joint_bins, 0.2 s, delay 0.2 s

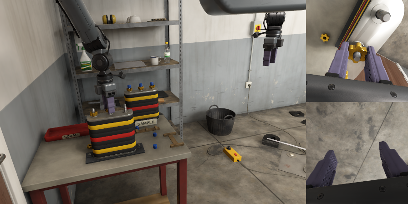R joints 98 60 -122 124 -67 -10 -71, 360 -300 348, 0 0 -100, 65 -76 0, 76. L joints 30 96 -86 115 -36 -15 -139, 194 504 227, 0 0 -100, -87 -50 0, 31. Torso joints 694. Base. Camera -668 359 573, 93 -5 -36, -7 -100 -5

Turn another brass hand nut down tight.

128 128 128 128 128 128 128 206 128 128 128 128 128 128 126 114 128 128 128 128
